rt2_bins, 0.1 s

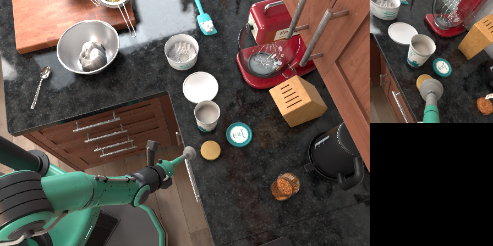R 257 447 178, 17 71 -68, 87 22 44, 40. Camera 430 207 1184, -22 30 -93, 87 49 -5

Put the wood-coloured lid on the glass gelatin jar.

0 129 132 126 128 127 126 0
